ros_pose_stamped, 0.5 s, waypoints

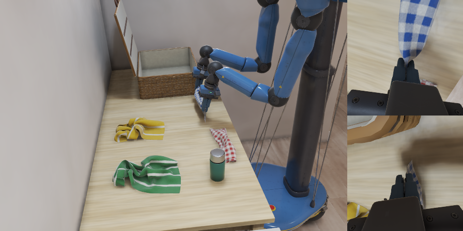R 441 -251 86, 24 0 -97, -97 0 -24, 7. L 440 -14 86, 24 0 -97, -97 0 -24, 6. Base. Camera 675 1417 926, -4 -86 -52, -99 9 -6
right_pose: {position: {x: 0.4414, y: -0.2512, z: 0.0859}, orientation: {x: -0.703, y: 0.701, z: -0.085, w: 0.086}}
right_gripper: {position: 0.0069}
left_pose: {position: {x: 0.4400, y: -0.0135, z: 0.0860}, orientation: {x: -0.702, y: 0.701, z: -0.087, w: 0.085}}
left_gripper: {position: 0.0059}
base: {forward: 0.0000, left: 0.0000, turn_left: 0.000}

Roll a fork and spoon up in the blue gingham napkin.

right_pose: {position: {x: 0.4087, y: -0.2518, z: 0.0567}, orientation: {x: -0.705, y: 0.701, z: -0.077, w: 0.076}}
right_gripper: {position: 0.0044}
left_pose: {position: {x: 0.4084, y: -0.0138, z: 0.0563}, orientation: {x: -0.704, y: 0.702, z: -0.077, w: 0.074}}
left_gripper: {position: 0.0035}
base: {forward: 0.0001, left: -0.0001, turn_left: 0.000}
